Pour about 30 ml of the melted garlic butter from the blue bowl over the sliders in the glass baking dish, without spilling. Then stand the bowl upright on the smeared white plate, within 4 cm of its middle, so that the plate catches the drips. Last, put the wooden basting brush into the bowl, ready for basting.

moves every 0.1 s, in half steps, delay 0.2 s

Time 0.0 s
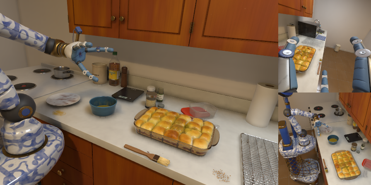C521 R462532415591507459459530414142t500418647i571541647m429541647e371502371

hold
Rt500498499i502501499m498501499
Rt500490495i509505495m491505495
Rt500481488i518510489m482510489
Rt500476483i522513484m478513484
Rt500480485i517510486m483510486
Rt500490490
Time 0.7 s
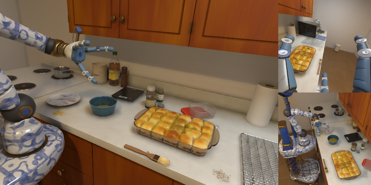C521 R462532415591507459459530414142t500397633i589551635m411551635e371502371

Rt500497496
Ri502501498m498501498
hold
R500500500502500500500
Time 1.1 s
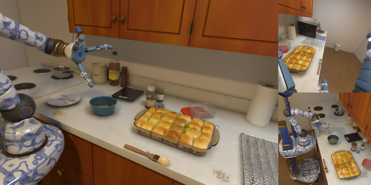C521 R462532415591507459459530414142t500391627i595555629m405555629e371502371

R500506500506500501500
R502514500516502501500
R504526501528504501500
R504536503540506503500
R501544504550508502500
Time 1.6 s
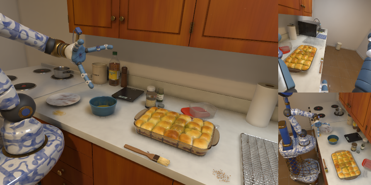C521 R463535415590512459458539418142t500391627i595555629m405555629e372501371

R499552506561514502500
R497560508571520501500
R494566513579526503500
R489570518587532502500
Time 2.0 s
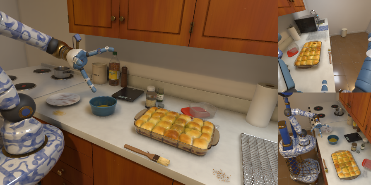C521 R462547416586532460450568447142t500391627i595555629m405555629e373501373

R484572524593540501500
R481570529597550502500
R476568535599560504500
R473564542598568506500
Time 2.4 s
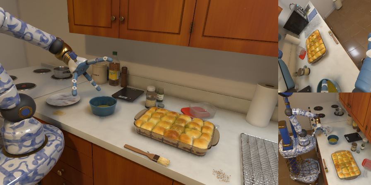C521 R459563421574558466444581516142t500391627i595555629m404555629e374500375

R472558550598574508500
R473550554598582510500
R472540558593588511500e509496508
R476532561587592514500e511496506
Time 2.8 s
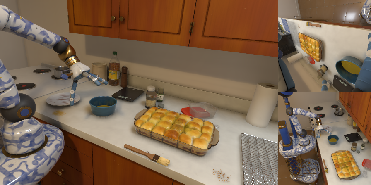C521 R452577431555581482472539588142t500391627i596555629m404555629e375499378

R480524562582592518500e511496508
R484514562578590521500e507498507
R486508559569588522500e507498507
R491502555563584523500e507498507
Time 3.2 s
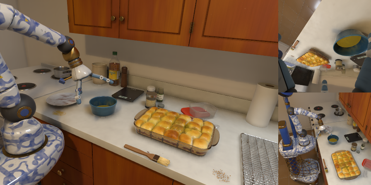C521 R446582445539592503537482591142t500391627i596555629m404555629e377498381

R496498550557578524500e505498505
R501494545551568523500e505498505
R504492537541560521500e505498505
R503492531534550518500e504498503
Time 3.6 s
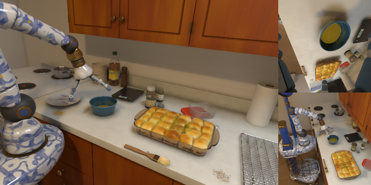C521 R445582456530593522583463542142t500391627i596555629m404555629e378497382

R502492523528538515500
R503494517520528511500
R502496511511516508500
R501498504504506503500
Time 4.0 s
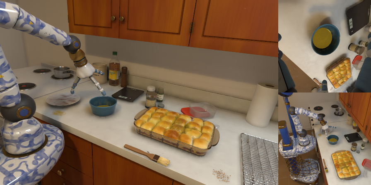C521 R445581462527591531595469507142t500391627i596555629m404555629e379497383

hold
hold
hold
R503508505497500504500
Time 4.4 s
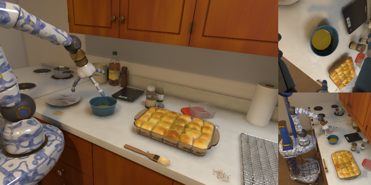C521 R445581463527591532595470504142t500391627i596555629m404555629e379497384

R509516510493500507500
R519530517484500514500
R525542522479502519500
R525542522481502519500
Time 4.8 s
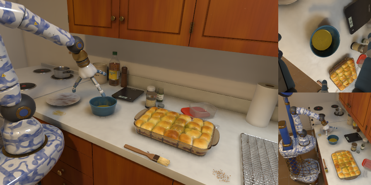C521 R447584464522594526597476505142t500391627i596555629m404555629e384496390

R521534518483500516500
R518530513484500514500
R518534515484502514500
R521544518484502514500
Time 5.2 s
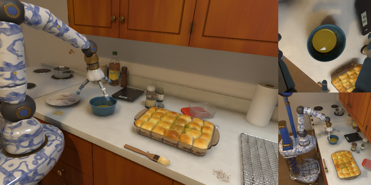C521 R452593468509599511599490507142t500391627i596555629m404555629e396496404

R521554518484500514500
R516554513488500510500
R507548507495500505500
R502534502
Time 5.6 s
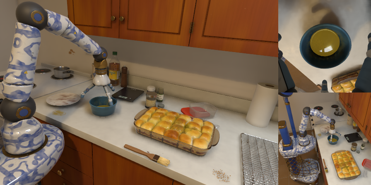C521 R455603471501600501600499507142t500391627i596555629m404555629e408500417

R500522500500500500500
R500510500
hold
hold
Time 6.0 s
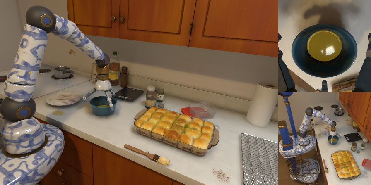C521 R455608471500600500600500507142t500391627i596555629m404555629e410501420

Rt500503502i497499502m503499502
Rt500509507i492495505m508495505
Rt500512510i489494508m511494508
Rt500512510i489494508m511494508
Rt500511508i489494508m511494508
Rt500511508i490494508m510494508
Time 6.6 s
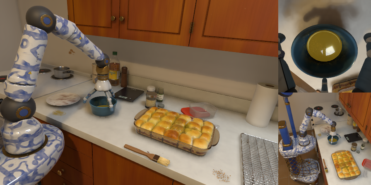C521 R455608471500600500600500507142t500402636i586550636m414550636e410501420

Rt500510507i489494508m511494508
Rt500509506i490494506m510494506
Rt500507503i489494504m500499500
Rt500503500i493496503m508495503
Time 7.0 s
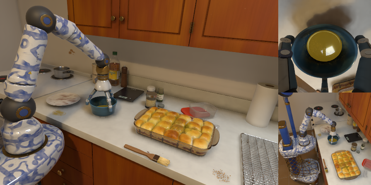C521 R455608471500600500600500507142t500412644i576544643m423545643e410501420

hold
Ri497497502m509495504
Ri495497503m507497504
Rt500503501i493496503
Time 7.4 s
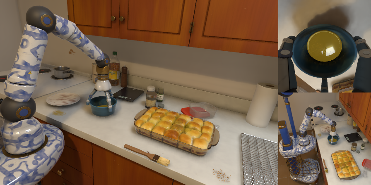C521 R455608471500600500600500507142t500414644i574543644m425543643e410501420

Rm507497503
hold
Rt500504502i493497503m508496503
Rt500506503i491496504m508496504
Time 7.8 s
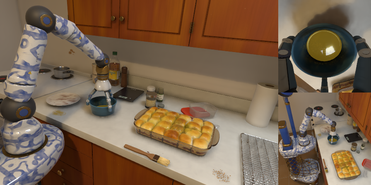C521 R455608472501600500600499507142t500414643i574542644m426542644e410501420

Rt500507503i490496504m509495504
Rt500508503i489495504m510494504
Rt500509503i488494505m512493505
Rt500509503i486493505m513493505
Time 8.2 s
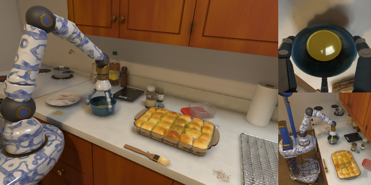C521 R455608472500600500600500507142t500414644i574542644m426542644e410501420

Rt500510504i485492506m514492506
Rt500511504i484491506m515492506
Rt500512504i483490506m517491506
Rt500513504i482490506m518490506
Rt500514505i480489507m519489507
Rt500515505i479488507m520488507
Rt500516505i477487507m521488506
Rt500517505i476487507m522487506
R500498498t500518505i475486507m523486506
R500492498t500519506i473485508m524486507
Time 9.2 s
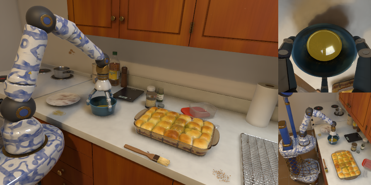C521 R455608472500600500600500507142t500416644i573541644m429541645e410501420

R500480498t500520506i472484507m525485507
R502464498t500521506i471483507m526484507
R507448497500502500500t500522506i471482507m528483507
R513436494t500523506i470481507m530483507
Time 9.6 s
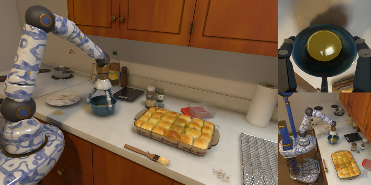C521 R455604471500600500600500507142t500416644i572541645m428541645e409500418

R524434488500504498500t500525506i469481507m531482507
R535438483503508496500t500526506i468480507m532482507
R550446478503514494500t500526506i466479507m534480507
R561456472501518492500t500527506i465477507m535479507
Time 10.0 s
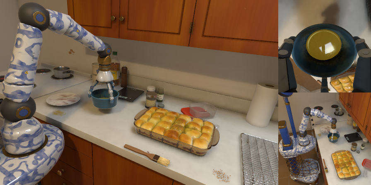C521 R460592469501600501600499504142t500417644i571541645m428541645e406499414

R575468466502522490500t500528506i463476507m536478507
R583476463504524488500t500529506i462476506m537477506
R588480460504526487500t500530506i461475506m539477506
R588480458504526487500t500531506i460474506m540476506
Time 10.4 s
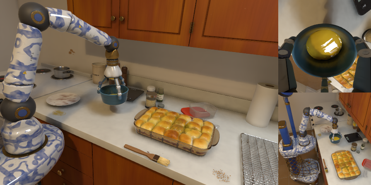C521 R478584462509600503599491486142t500417644i571541645m429541645e409499414

R590482460504526487500t500532506i459473506m541476506
R590482460504526487500t500533506i458473505m542475505
R587484462505526485500
R583484461505524485500
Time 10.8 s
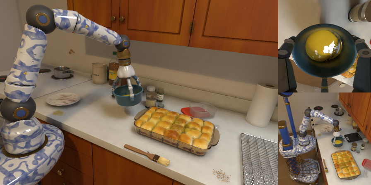C521 R498581454518598503593484467142t500417644i571541645m430541645e415501415

R581486463507522485500
R579490464509522485500
R576492468509522483500
R572492467509520481500
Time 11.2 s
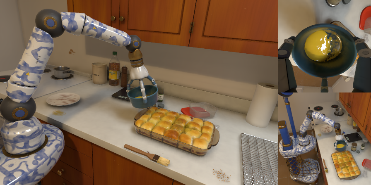C521 R516580446529596504584477450142t500417644i571540645m430540645e422504416

R570494467511518482500t500535506i459472505
R570494467511518482500
R570496469511520482500
R570496469511520482500m541475505
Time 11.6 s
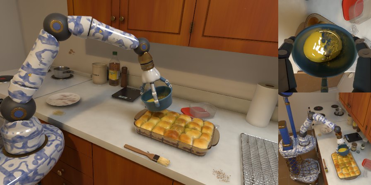C521 R530579441539592506574473439142t500417644i571540645m430540645e428507416

R570494467511520482500
R570494469511518482500
R565494472509518481500
R561496475509516483500
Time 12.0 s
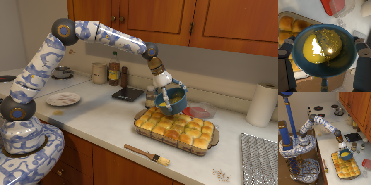C521 R546579434551586507561470426142t500417644i571540645m430540645e434511416

R550496480508512487500
R537496484506510489500m540475506
R524494488503508492500
R515494494503504494500
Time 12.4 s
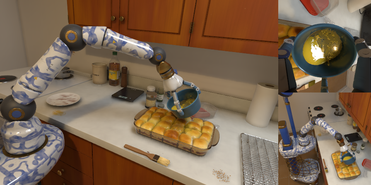C521 R558579429560580506549469418142t500417644i570540645m430540645e440515417

R507496497t500536507i460472505
hold
hold
hold
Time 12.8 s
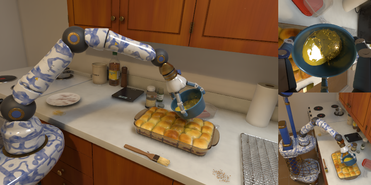C521 R560579429561579506548470418142t500416644i570540645m429540645e441516416

hold
Ri461471505m539475506
R498494500
hold
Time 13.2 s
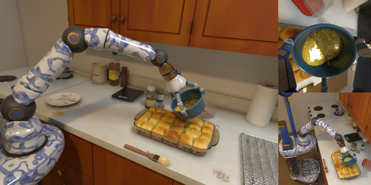C521 R560579429561579506548469418142t500416644i571540645m429540645e441516416

hold
hold
hold
hold
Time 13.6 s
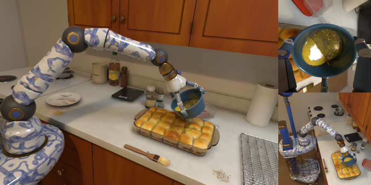C521 R560578429561579506548469418142t500416644i571540645m429540645e441516416

hold
hold
hold
Rt500538507i462471505m538475506
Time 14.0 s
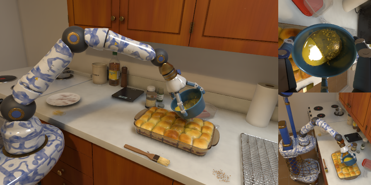C521 R560578429561579506548469418142t500416644i571540645m429540645e441516416

hold
hold
hold
hold
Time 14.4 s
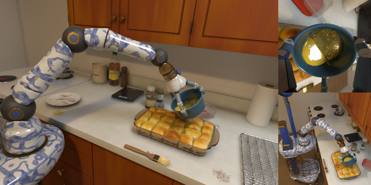C521 R560578429561579506548469418142t500416644i571540645m429540645e441516416

hold
hold
hold
hold
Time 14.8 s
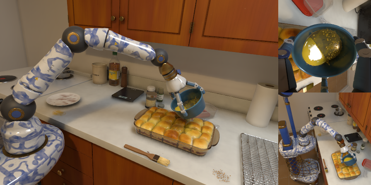C521 R560578429561579506548469418142t500416644i571540645m429540645e441516416

hold
hold
R498496500501500496500i463470505m537475506
R496496499501500494500
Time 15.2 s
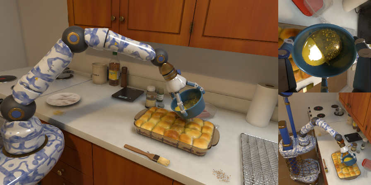C521 R560578429561579506548469418142t500416644i571540645m429540645e441516416

R494496501499500492500
R492494501500500488500
R490496498501502484500
R490496498503502482500
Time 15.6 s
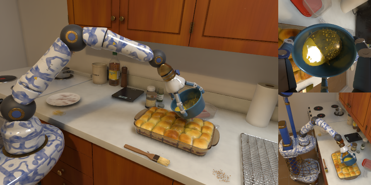C521 R559578429567574506545466418142t500416644i571539645m429540645e439514416

R490496500503500482500
R490496498501500482500
R490498498501500484500t500539507i464471505m536475506
R492498499500500486500
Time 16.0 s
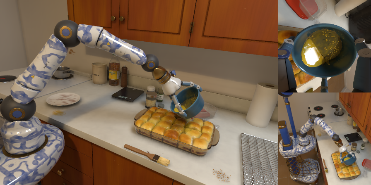C521 R558578429575566507541463417142t500416644i571539645m429539645e434510416

R492498499500500488500
R492498499502500490500
R492498499502500490500
R494498499500500490500
